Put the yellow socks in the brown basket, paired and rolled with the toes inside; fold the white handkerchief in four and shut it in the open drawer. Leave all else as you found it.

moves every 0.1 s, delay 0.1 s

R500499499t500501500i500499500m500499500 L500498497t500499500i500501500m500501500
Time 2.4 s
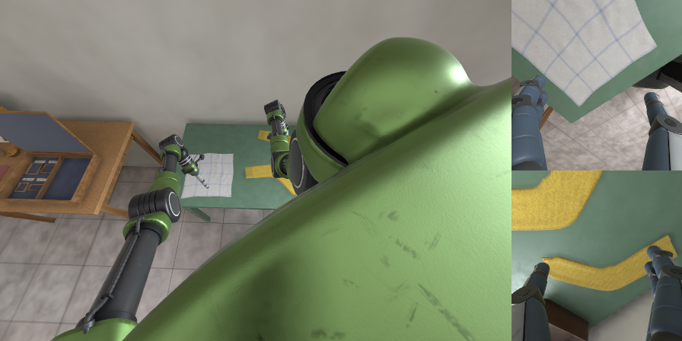C565 R535716396500600500430500571126t500425646i512574647m488574647e529643324 L424709340500600500570500429126t500575645i512426647m488426647e433617276 E455565

R493496509507503499500t500509500i500491500m500491500 L493496500501496502500t500491500i500509500m500509500
R482492525518509497500t500512500i500488500m500488500 L482493504503489504500t500488500i500512500m500512500
R471487537527515496500t500511500i500489500m500489500 L472491508504483506500t500489500i500511500m500511500
R465483540531519497500t500510499i500490499m500490499 L466489508504480506500t500489500i500511500m500511500
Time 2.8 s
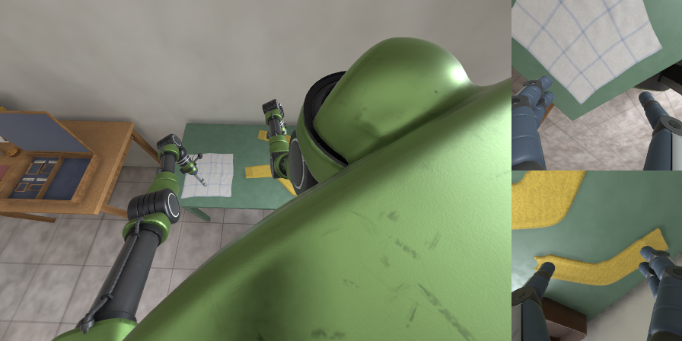C565 R531714404503599515436490576109t500436646i512562647m488562647e527644323 L419707342496600502577504436109t500564646i512437647m488437647e431618275 E455565

R462478538532521499500t500511500i500489500m500489500 L464488508504479506500t500489500i500511500m500511500
R461475534531522501500t500511500i500489500m500489500 L464486506504478506500t500489500i500511500m500511500
R460472529530524504500t500512500i500488500m500488500 L465485504504477506500t500489500i500511500m500511500
R459470523528525506500t500511500i500489500m500489500 L466485502503477505500t500489500i500511500m500511500
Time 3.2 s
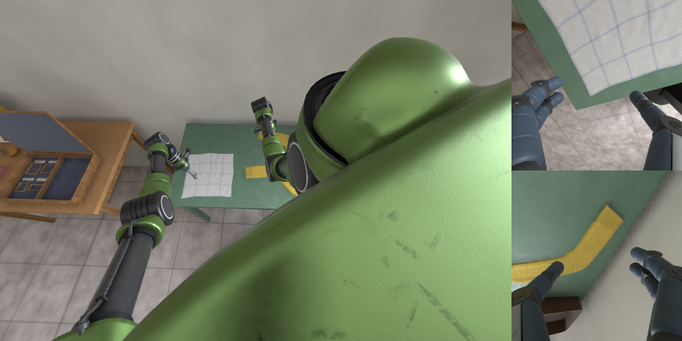C565 R518706417512587547456462581083t500449646i512549647m488549647e523644321 L407703345489599504590512458084t500551646i512450647m488450647e427619273 E455565

R459469517527526508500t500511500i500489500m500489500 L465484501503477504500t500489500i500511500m500511500
R458468511525527510500t500511500i500488500m500488500 L465483500503477504500t500489500i500511500m500511500
R458469504523528513500t500512500i500488500m500488500 L465483498503477503500t500489500i500512500m500512500
R458470498521529515500t500512500i500488500m500488500 L467483497502477502500t500488500i500512500m500512500
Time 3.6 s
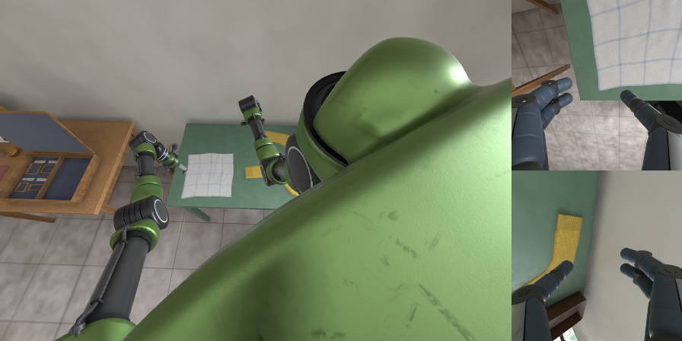C565 R504695423522572566487435575056t500463646i512536647m488536647e519645318 L395698346483598503597517484058t500538646i512463647m488463647e423620270 E455565

R459471492518529517500t500512500i500488500m500488500 L467483495502477502500t500488500i500512500m500512500
R459472487516530519500t500504499i500497499m500497499 L468482494502477501500t500498499i500502499m500502499
R459475481513530520500t500512497i500490498m500490498 L469482492502477501500t500491497i500507498m500507498
R458477475511530521500t500503499i500497499m500497499 L470481491502477500500t500495500i500505500m500505500
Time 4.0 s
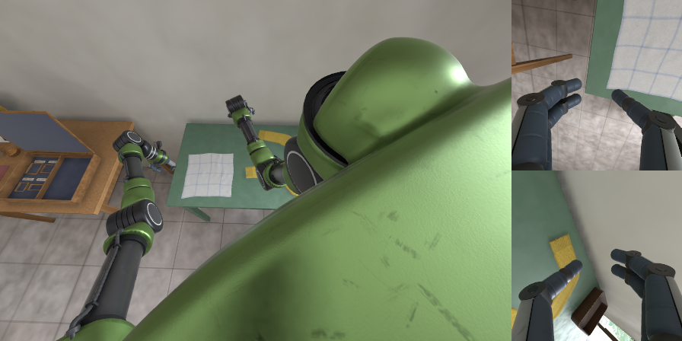C565 R491686420532564570525423558036t500473645i512526646m488526646e516646314 L384692345481598500598519511040t500529645i512472646m488472646e419621267 E455565

R458480470508529522500t500511497i500491498m500491498 L471481490503477500500t500492498i500506499m500506499
R457482465506529524500t500499501i500500501m500500501 L471480489503477499500t500486496i500511498m500511498
R456484460503529525500t500505500i500496500m500496500 L472480489502477498500t500498500i500502500m500502500
R455486456500529525500t500497502i500502501m500502501 L473480488502477498500t500493499i500506499m500506499
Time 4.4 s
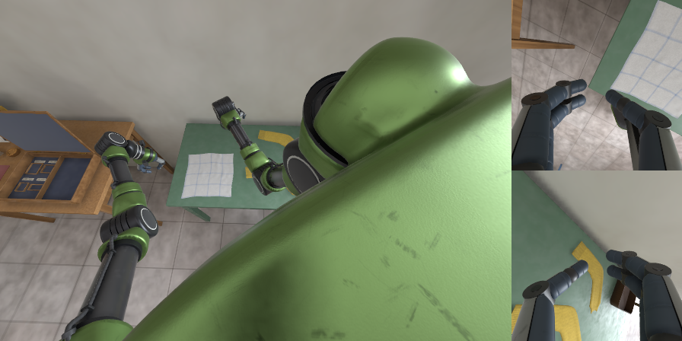C565 R476680410538568563562431537025t500479644i512522646m488522646e513647310 L374686342483598498591517537019t500517642i512481645m488481645e415622263 E455565

R454487452497529525500t500497502 L475480488502477497500t500507503i500496502m500496502
R454489449494528525500t500496501 L476480487503477497500t500506502
R454489445492527525500 L477480486503478497500
R455489443490525525500 L479480486503479496500
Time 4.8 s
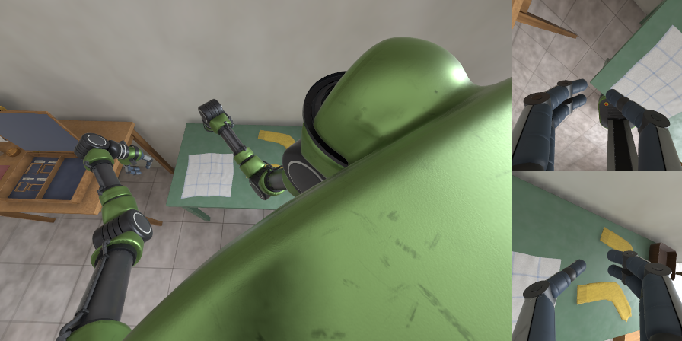C565 R460676393534581547588454515029t500476646i512522646m488522646e511648306 L366680338487599496578513561028t500523645i512478647m488478647e412623260 E455565

R456489442488523524500 L481480486503480496500i500499500m500499500
R457488441486522523500 L482481487502481496500
R458487441484521521500 L483482487502482496500
R459486440482519520500 L485482488503483495500
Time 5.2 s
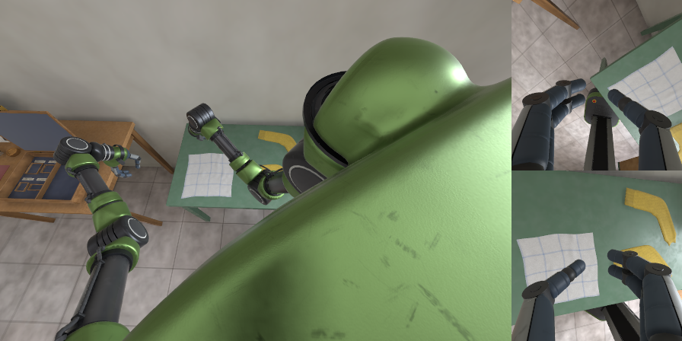C565 R445673373520594527598480494029t500476645i512522646m488522646e510648303 L360673334493600497563507577030t500524645i512477647m488477647e409624257 E455565

R461485440481518519500 L486482488503483495500
R463483439481517518500 L487482488503484495500
R472485450484513514500 L490485490502487496500
R484490470 L495491493
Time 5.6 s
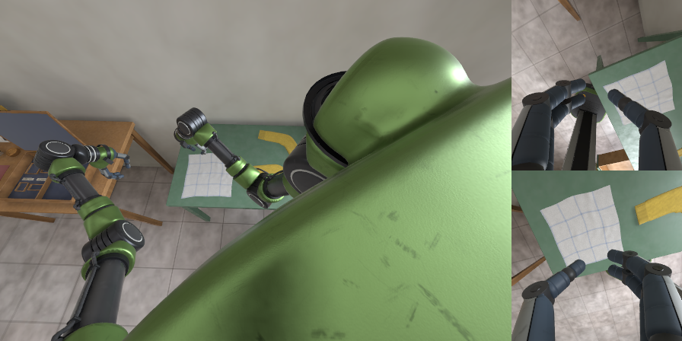C565 R432668353503600504597498477029t500476645i512522646m488522646e510649300 L355668331499600500548501588030t500524645i512477647m488477647e407625253 E455565

hold
R499499497
hold
hold
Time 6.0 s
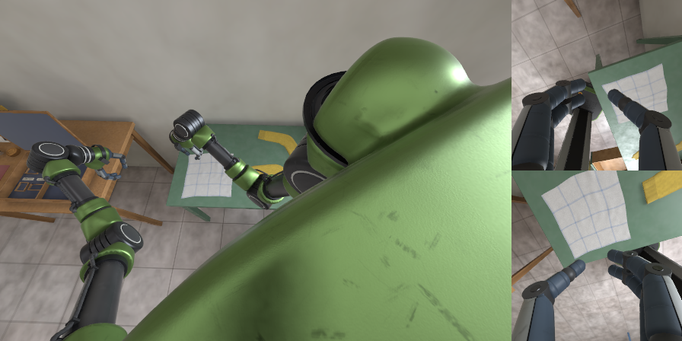C565 R430667350500600500597500475029t500476645i512522646m488522646e509649299 L354667330500600500545500589030t500524645i512477647m488477647e406625253 E455565

hold
hold
R502499499 L502499498
R502499498 L502498498
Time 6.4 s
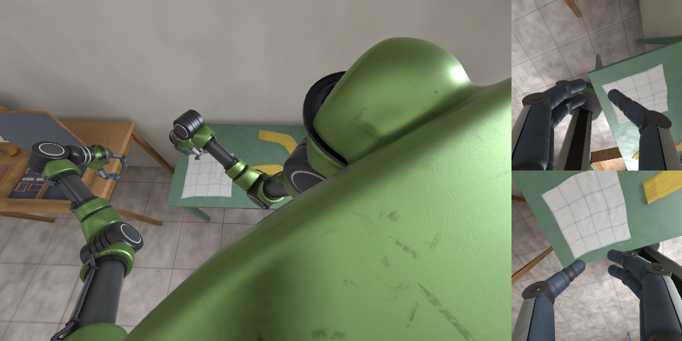C565 R430667350500600500597500475029t500476645i512522646m488522646e509649299 L354667330500600500545500589030t500524645i512477647m488477647e407625253 E455565

R502499499 L502498498
R502499499
hold
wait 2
B500500497
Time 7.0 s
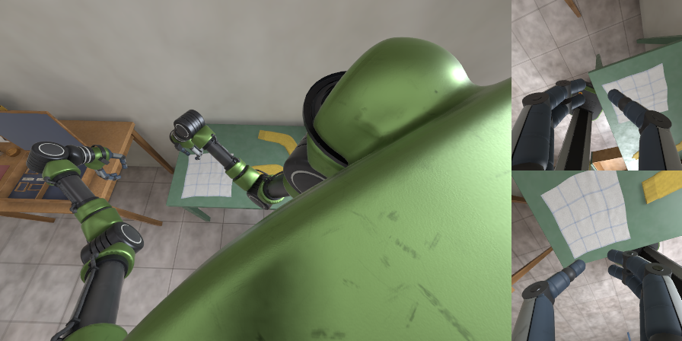C565 R430667350500600500597500475029t500476645i512522646m488522646e510649299 L355667330500600500545500589030t500524645i512477647m488477647e407625253 E455565

B502499490
B503497481
B505495471
B506494461
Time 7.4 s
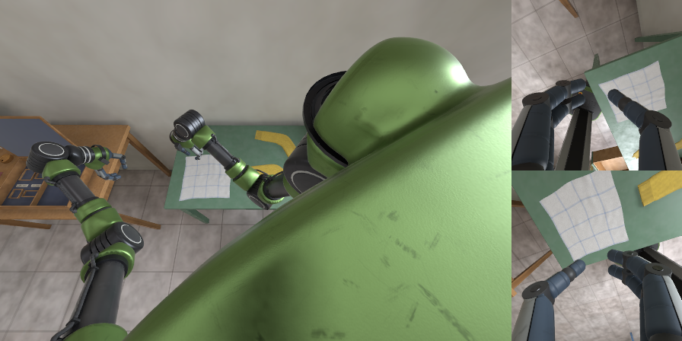C564 R430667350500600500597500475029t500476645i512522646m488522646e510649300 L355667330500600500545500589030t500524645i512477647m488477647e407625254 E455565

B508493452
B508492444
B509491438
B510490432
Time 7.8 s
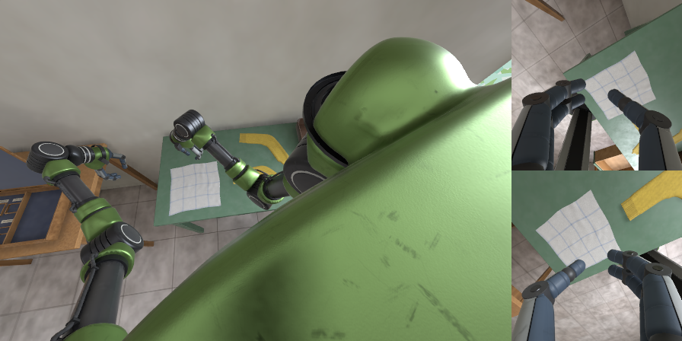C565 R430667350500600500597500475029t500476645i512522646m488522646e510649299 L355667330500600500545500589030t500524645i512477647m488477647e407625253 E455565

B511489427
B512488422
B512488420
B512488419
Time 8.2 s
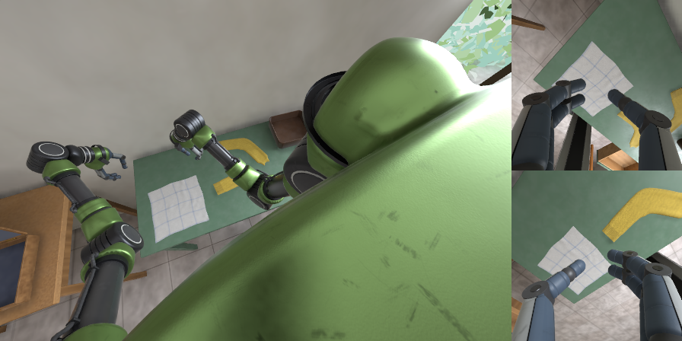C565 R430667350500600500597500475029t500476645i512522646m488522646e510649299 L355667330500600500545500589030t500524645i512477647m488477647e407625253 E455565

B512488419
B512488419
B511488422
B511489425
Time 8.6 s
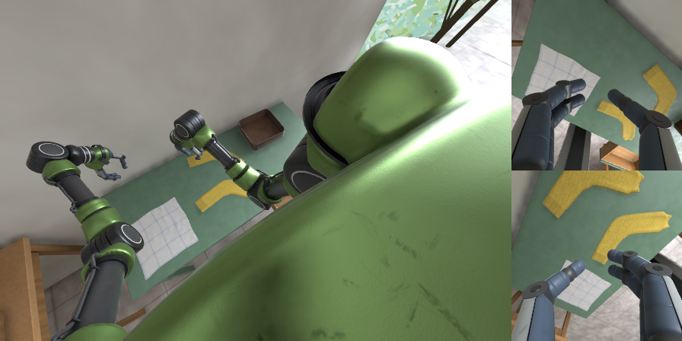C565 R430667350500600500597500475029t500476645i512522646m488522646e510649299 L355667330500600499545501589030t500524645i512477647m488477647e407625253 E455565

B511490430
B510491436
B508491443
B507493451
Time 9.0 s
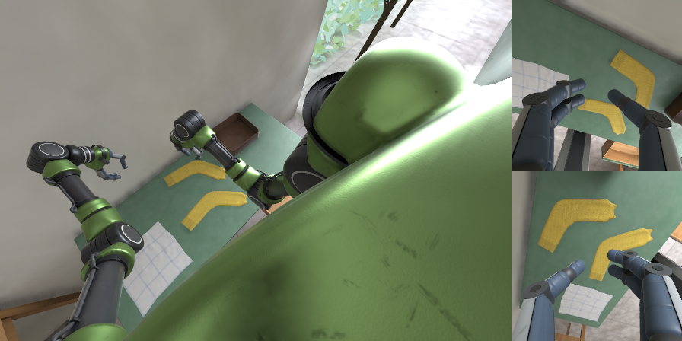C565 R430667350500600500597500475029t500476645i512522646m488522646e510649298 L355667329500600499545501589030t500524645i512477647m488477647e407625252 E455565

B506494459
B505496468
B504497478
B502498488
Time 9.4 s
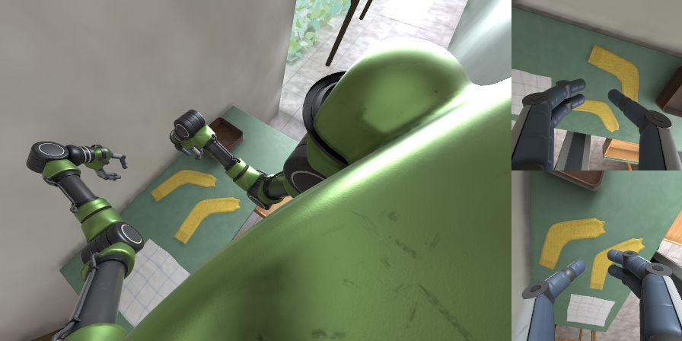C565 R430667349500600500597500475029t500476645i512522646m488522646e509649298 L354667329500600499545501589030t500524645i512477647m488477647e406625252 E455565

R499499498
hold
hold
hold
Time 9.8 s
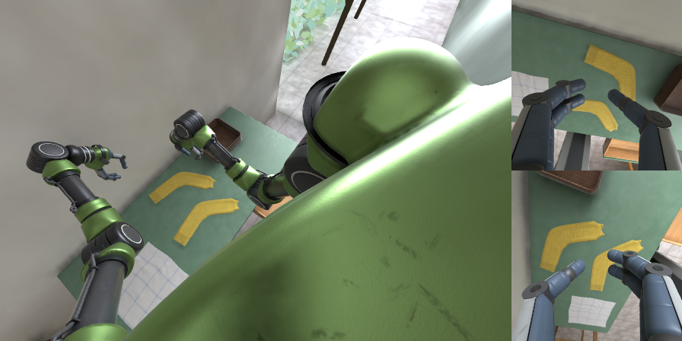C565 R430667350500600500597500475029t500476645i512522646m488522646e510649299 L355667330500600500545500589030t500524645i512477647m488477647e407625253 E455565

hold
hold
E501500
E516495
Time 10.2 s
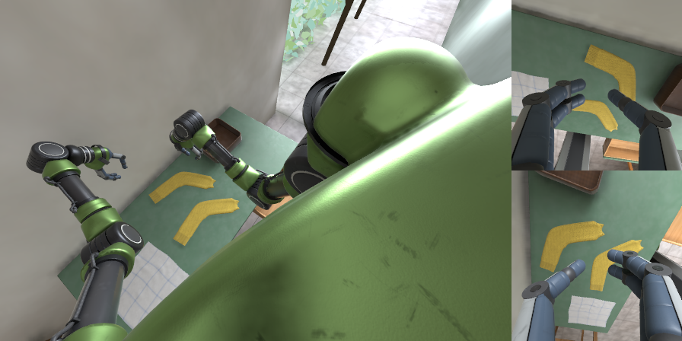C565 R430667350500600500597500475029t500476645i512522646m488522646e510649299 L355667330500600500545500589030t500524645i512477647m488477647e407625253 E455565

E544487
E578477
E607469
E623465
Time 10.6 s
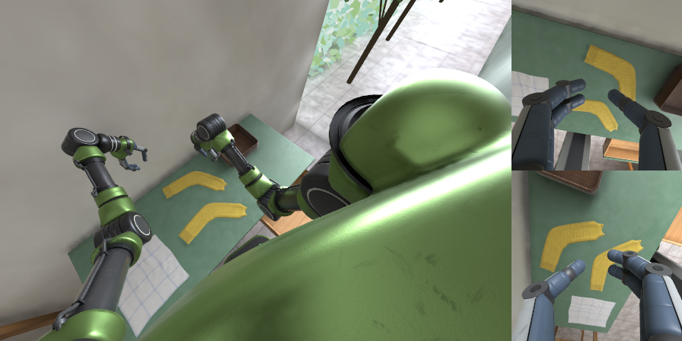C560 R463668363500600500587500450029t500476645i512522646m488522646e526650293 L384668363500600500567500574030t500524645i512477647m488477647e414627276 E471560

E622465
E602471
E569480
hold
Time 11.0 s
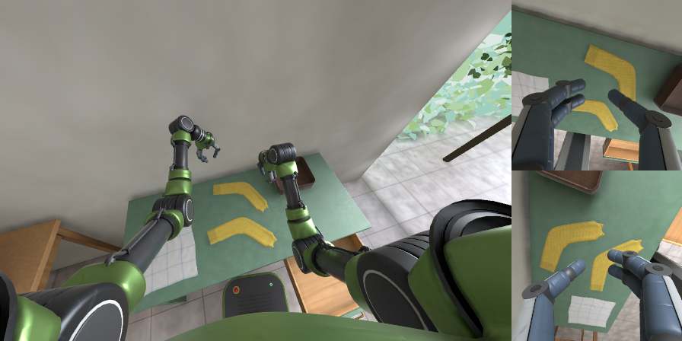C553 R524670364500600500556500417029t500476645i512522646m488522646e549652273 L454670399500600500593500536030t500524645i512477647m488477647e442629307 E497553

hold
hold
hold
hold
hold
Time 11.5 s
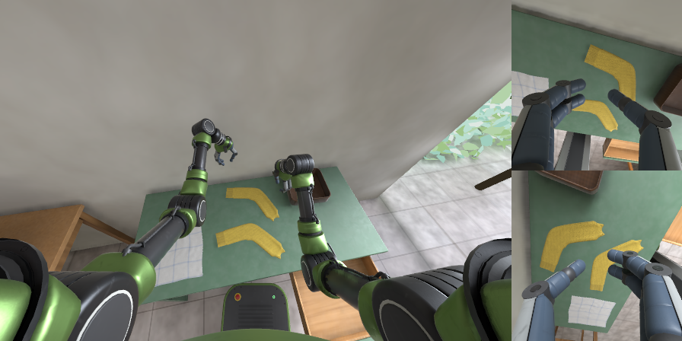C552 R531670363500600500551500414029t500476645i512522646m488522646e551652271 L463670401500600500595500532030t500524645i512477647m488477647e446629310 E500552

hold
R500501499 L500501498
R500505499e500505502 L500505498e500504502
R500511498e500512502 L500511498e500510502
R500518498e500519502 L500518499e500518502
R500524499e500524502 L500524499e500522502
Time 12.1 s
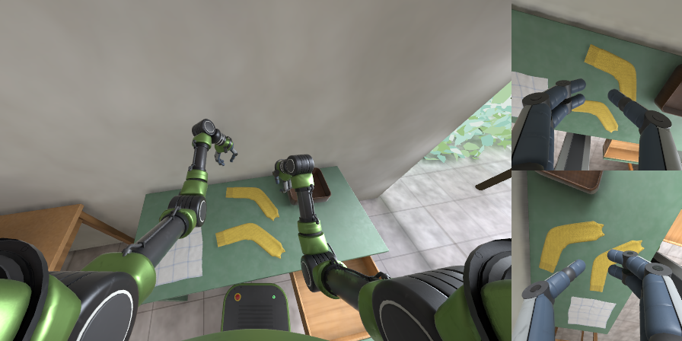C552 R530671363500600500551500414029t500476645i512522646m488522646e551653271 L463671401500600500595500532030t500524645i512477647m488477647e446629310 E500552

R500530499e500526500 L500529499e500525502
R500532499e500527500 L500531499e500525501
R500530499e500527500 L500529499e500525501
R500527498e500526501 L500527499e500525502
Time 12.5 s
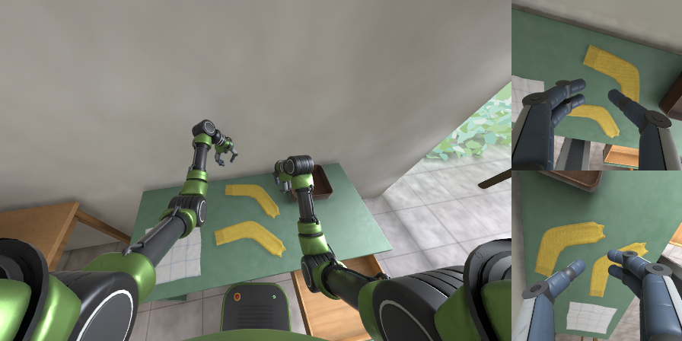C552 R530672363500600500551500414029t500476645i512522646m488522646e552653270 L463672401500600500595500532030t500524645i512477647m488477647e446629310 E500552

R500526498e500526502 L500526498e500525502
R501525499e500526502 L500525498e500525502
R501525499e500526502 L500525499e500525502
R501526499e500526502 L501526499e500525502
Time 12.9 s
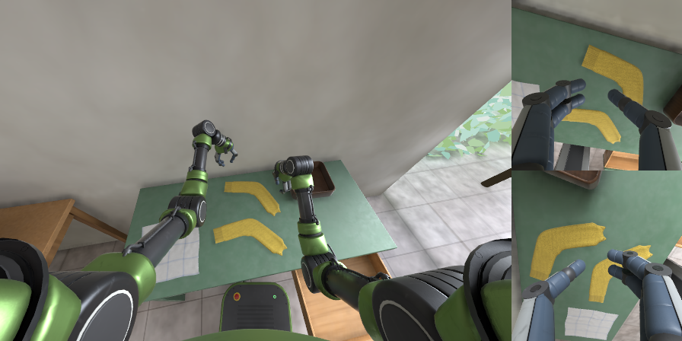C552 R531672363500600500551500414029t500476645i512522646m488522646e552653270 L463672401500600500595500532030t500524645i512477647m488477647e446629310 E500552

R500525499e500526502 L501525499e500524502
R500526499e500526502 L501525499e500524502
R500526499e500526502 L500525499e500525502
R500526499e500527502 L500526499e500525502
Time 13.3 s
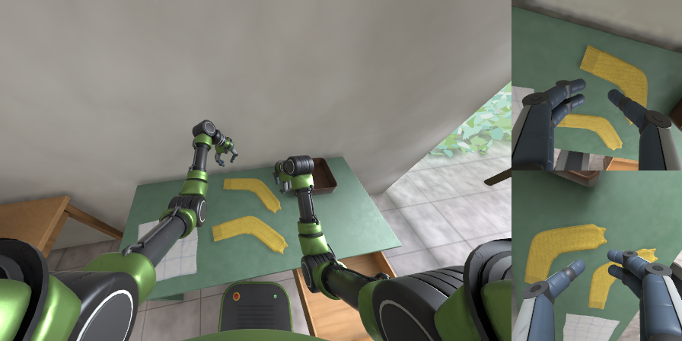C552 R531672363500600500551500414029t500476645i512522646m488522646e552653270 L463672401500600500595500532030t500524645i512477647m488477647e446629310 E500552

R500527499e500527502 L500527499e500526502
R500527499e500527502 L500527499e500526502
R500527499e500527502 L500526498e500526502
R500526499e500527502 L500525498e500525502
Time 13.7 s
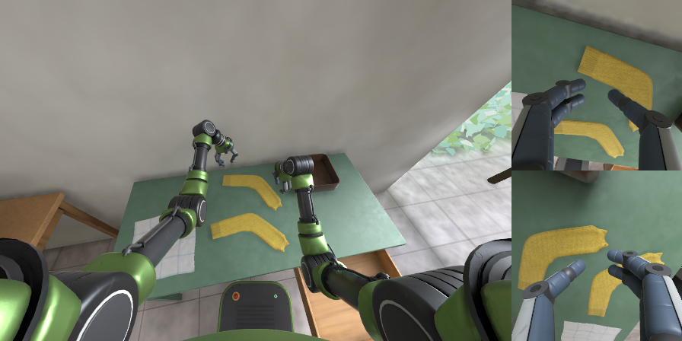C552 R531672363500600500551500414029t500476645i512522646m488522646e552653270 L463672401500600500595500532030t500524645i512477647m488477647e446629310 E500552

R500525498e500526502 L500525498e500525502
R500523498e500526502 L500524499e500524502
R500520499e499525504 L500520499e500524503
R500515499e499520504 L500515499e500519503
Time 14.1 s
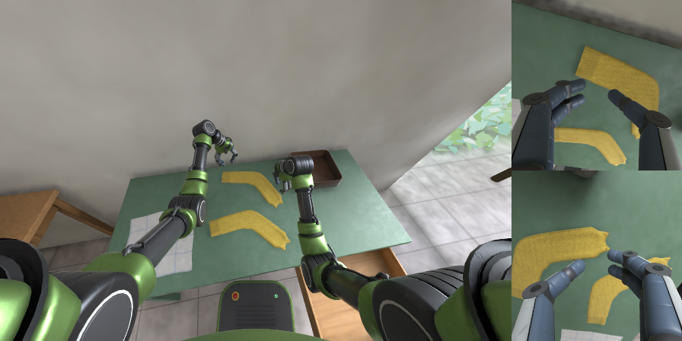C552 R531671363500600500551500414029t500476645i512522646m488522646e552653270 L463671401500600500595500532030t500524645i512477647m488477647e446629310 E500552

Re500512504
R500503499
hold
hold
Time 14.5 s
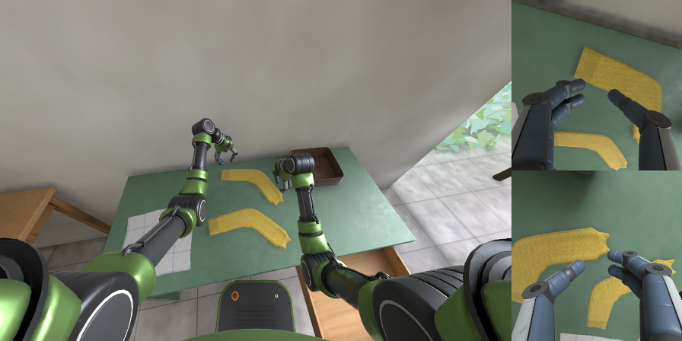C552 R530670362500600500551500414029t500476645i512522646m488522646e551652271 L463670401500600500595500532030t500524645i512477647m488477647e446629310 E500552

R497520499499499500500 L496520498500499501500
R493539499499498499500 L491540498500498501500
R490554498498497499500 L488554497499497502500
R491555498499497499500 L489555497
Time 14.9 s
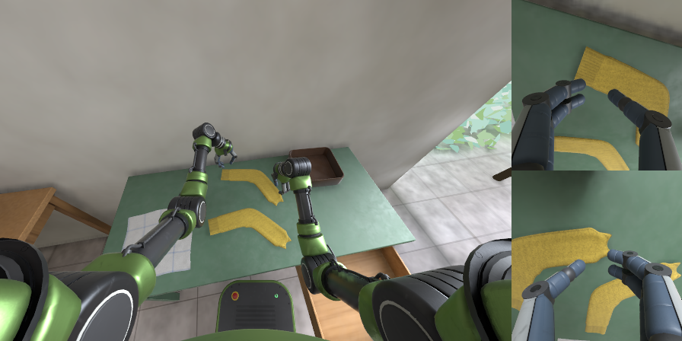C552 R529680363501600498553498415029t500476645i512522646m488522646e551653268 L460680401498600499594502533030t500524645i512477647m488477647e445630309 E500552

R494550498 L493550497
R497543498 L497543498
R499533498 L499533498
R500524498 L500523498
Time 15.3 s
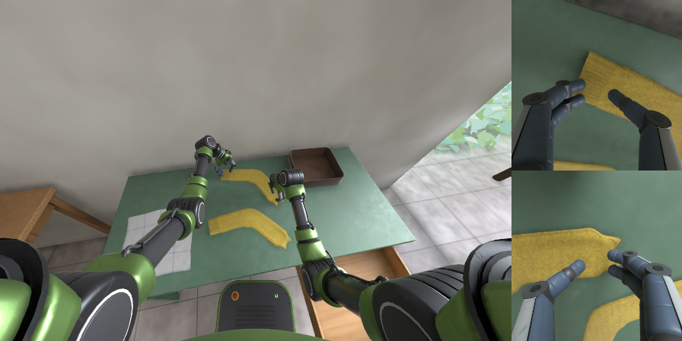C552 R527696362502600498554497416029t500476645i512522646m488522646e552654265 L459696401498600499594503534030t500524645i512477647m488477647e445630309 E500552

R500514499 L500513499
L500506499
hold
Rt500499501
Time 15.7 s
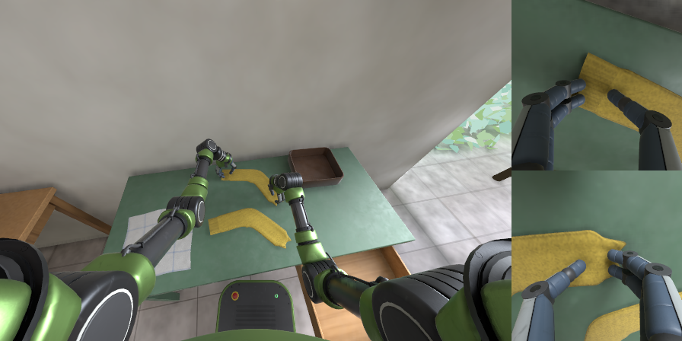C552 R527698364501600499554499416029t500477645i512522646m488522646e552654265 L459698402498600500594502534029t500523645i512477647m488477647e444630311 E500552

hold
Rt500498501 Lt500502501
R500504499t500503501i500496501m500496501 L500505499t500497501i500505500m500505500
R500503500 L502503499
R499502501i500496500m500496500 L503503500t500496500m500505500
R498503502t500504500i500494500m500494500 L503503500t500496500i500505500m500505500
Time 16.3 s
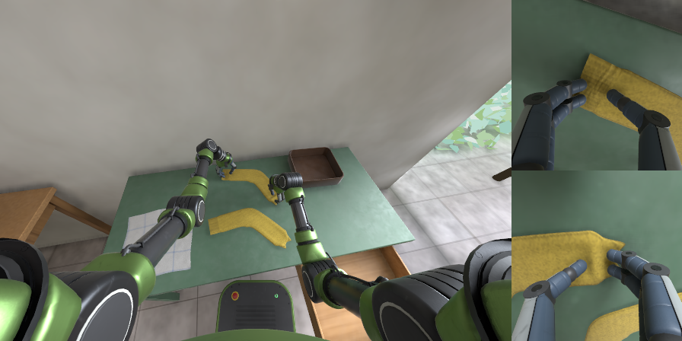C552 R527698364501600499554499416024t500479645i512520647m488520647e552654266 L459698402498600500594502534023t500521645i512480646m488480647e445629311 E500552

R498503502t500505500i500494500m500494500 L503503500t500496500i500505500m500505500
R498503502 L504503499m500505500
R498503502t500504501i500494500m500495500 L505503499t500497501i500504500m500505500
R498503502t500504501i500494500m500495500 L505503499t500497501i500504500m500505500
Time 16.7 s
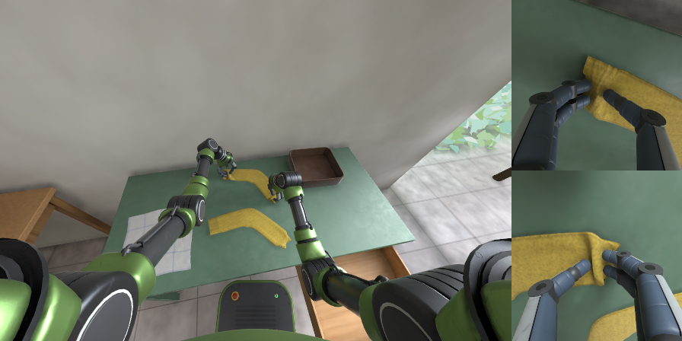C552 R526698365501600499554498416013t500484645i512514647m488514647e551654267 L460698402498600500594502534014t500516645i512485646m488486646e445629311 E500552

R498503502t500504501i500494500m500495500 L505503500t500497501i500504500m500505500
R499503501t500504501i500494500m500495500 L505503500t500496500i500504500m500505500
R499504501t500504500i500494500m500494500 L505503500t500497500i500504500m500505500
R498504502t500505500i500494500m500494500 L505503499t500497501i500504501
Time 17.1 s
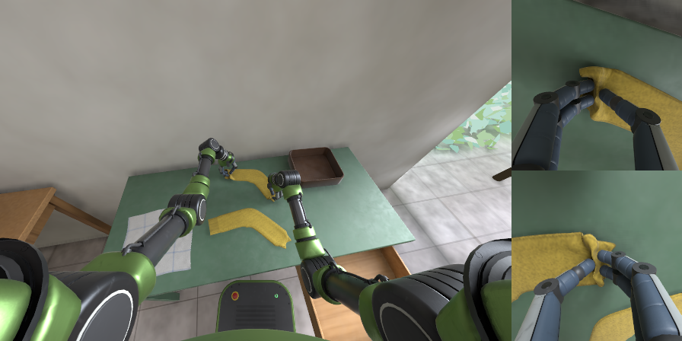C552 R525698366501600499554498416001t500490645i512508647m488509647e551653268 L462698403498600499594502534003t500510645i512489646m488491646e446628312 E500552

Rt500505500i500494500m500494500 L504503499t500497501i500504500m500504500
Ri500494499m500494499 Lt500497501i500504500m500505500
R500497501t500501500i500497499m500497499 L502496500t500496500i500505500
R502483503500500500500t500511495i500489495m500490495 L503483502500500499500t500495500i500506500m500501500
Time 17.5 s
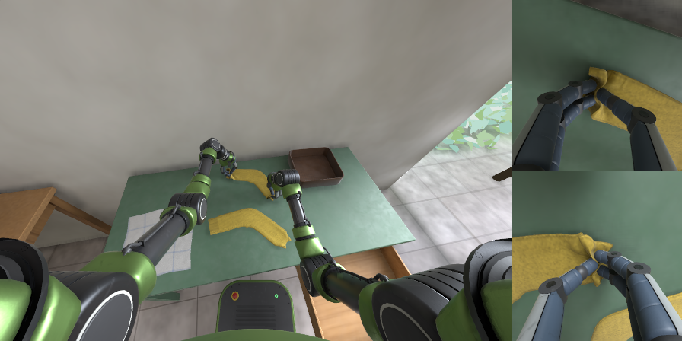C552 R525698367501600499554498416000t500493646i512505648m488506648e551653269 L463698404498600500594502534000t500508646i512491647m488493647e446628313 E500552

R503469502501499501500t500519489i500483491m500483491 L503469499500499498500t500499499i500507499m500501499
R505458497502498501500t500525485i500478488m500479489 L502458491501497498500i500508499
R506460485502495501500 L501460475501495499500t500489495i500510496m500511496
R506469474501493501500 L499469459501493499500t500479490i500515492m500517493
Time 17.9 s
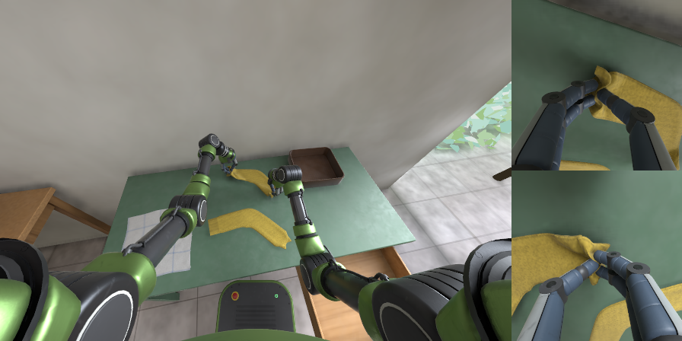C552 R526688366501600500556499417000t500494645i512504647m488504647e551653268 L464688401499600500593501536000t500509646i512494648m488493647e446632306 E500552

R506479467500491500500 L498478447500492499500t500472484i500520488m500521489
R505485464500490500500 L497485441499491500500
R505488463500490500500 L496488439499490500500
R505489462499490500500 L496489438499490500500t500475485m500519490
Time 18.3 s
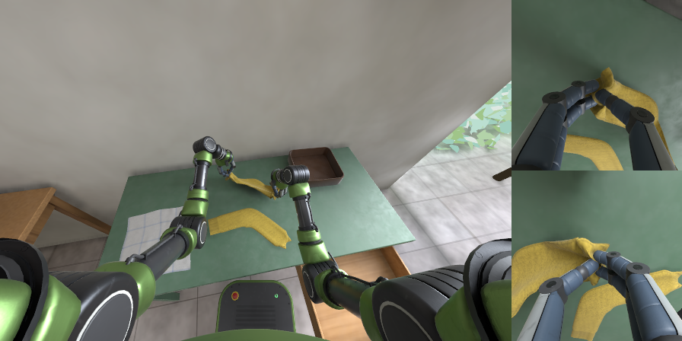C552 R527681356500600501564500423000t500494645i512504647m488504647e553655261 L463681385500600501589500545000t500506646i512494647m488495647e446645290 E500552

R506489462499490500500 L496489438499490500500
R506489462499490500500 L496489438499490500500
R506489462500490500500 L496489438500490500500
R505489462500490500500 L497489438500490500500
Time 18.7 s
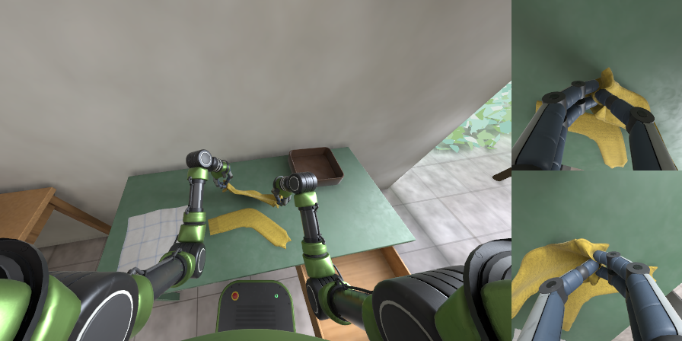C552 R529677343500600500572500431000t500494645i512504647m488504647e555656252 L461677365500600500584500555000t500506646i512494647m488495647e446653271 E500552

R504491468500492500500 L497491449499491500500
L498494468
R501498491499498500500
hold
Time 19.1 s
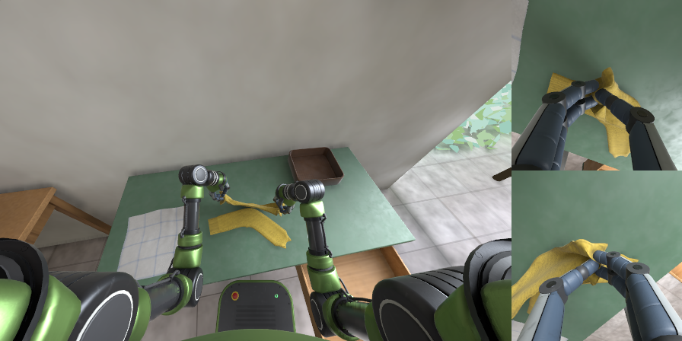C552 R531674335500600501578501437000t500494645i512504647m488504647e555657247 L460674350500600500578500562000t500506645i512494647m488496646e446655261 E500552

hold
hold
hold
hold
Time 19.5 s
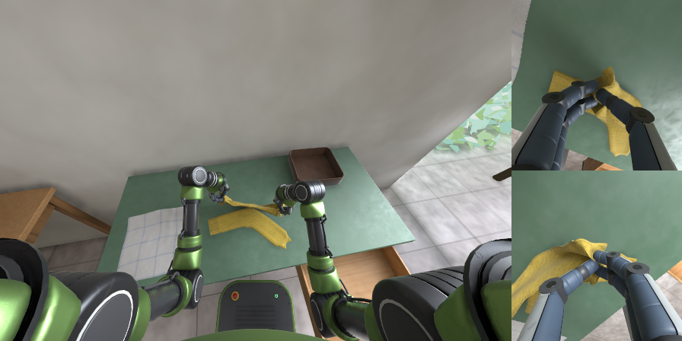C552 R531675334500600500578500438000t500494645i512504647m488504647e555657246 L460674349500600500578500562000t500506645i512494647m488496646e446655260 E500552

hold
R499509491 L499509490
R498518482 L498518481
R497525474 L498525474
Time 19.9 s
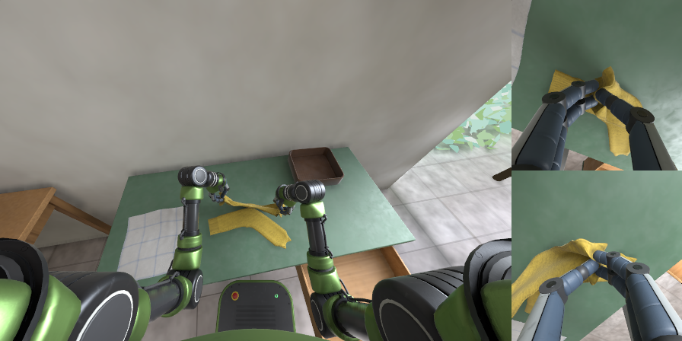C552 R530676333500600500578500437000t500494645i512504647m488504647e556657243 L460676348500600500578500562000t500506645i512494647m488496646e446656257 E500552

R497526471 L497526472
R497526472 L497526473
R497526475 L497526475
R497525478 L497525478
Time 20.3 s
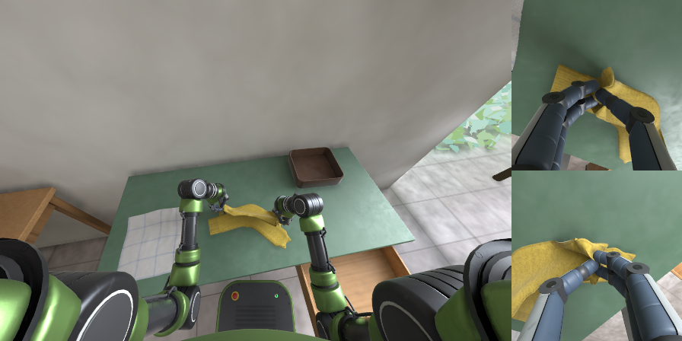C552 R529685324500600500578500437000t500494645i512504647m488504647e558656232 L459685339500600500578500562000t500506645i512494647m488496646e445657246 E500552

R497524480 L497524481
R497524482 L497523482
R497522483 L497522483
R498515488 L498515487
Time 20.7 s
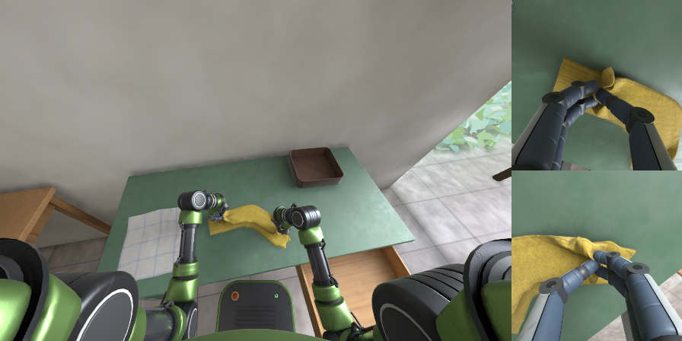C552 R528693318500600500578500437000t500494645i512504647m488504647e560654223 L458693333500600500578500562000t500506645i512494647m488496646e446657237 E500552

L499508493
hold
hold
hold
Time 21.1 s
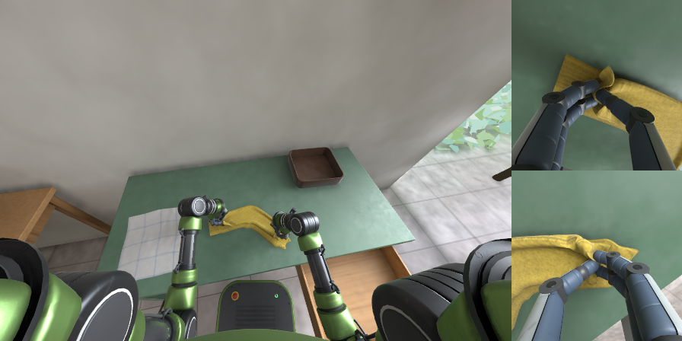C552 R528696316500600500578500438000t500494645i512504647m488504647e561654222 L458696331500600500578500562000t500506645i512494647m488496646e446656235 E500552

R500500499
hold
hold
R500500499 L500500500
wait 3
